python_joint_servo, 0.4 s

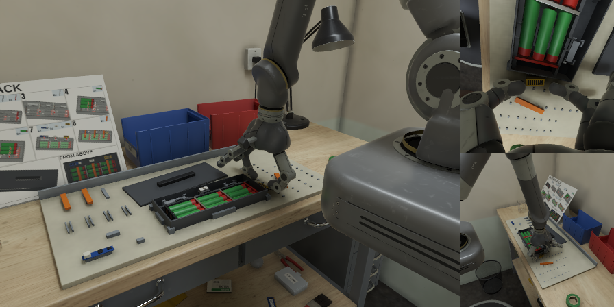R joints 10 31 4 132 -8 14 -11, 464 -46 29, 8 1 -100, 99 8 8, 39, tips 0 -32 158, 30 125 157, 0 30 160, -30 125 157. Torso joints 835. Base. Camera -79 515 436, 71 -59 -39, -64 -77 1
arm.servo_j([0.182, 0.547, 0.062, 2.305, -0.139, 0.248, -0.196])
arm.gripper.move(0.039)
arm.move_thumb(0.000, -0.032, 0.158)
arm.move_index(0.030, 0.125, 0.157)
arm.move_middle(0.000, 0.030, 0.160)
arm.move_ring(-0.030, 0.125, 0.157)
torso.move(0.835)
base.move(0.000, 0.000, 0.000)

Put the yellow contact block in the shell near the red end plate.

arm.servo_j([0.181, 0.562, 0.059, 2.304, -0.136, 0.232, -0.191])
arm.gripper.move(0.036)
arm.move_thumb(0.000, -0.028, 0.158)
arm.move_middle(0.000, 0.029, 0.160)
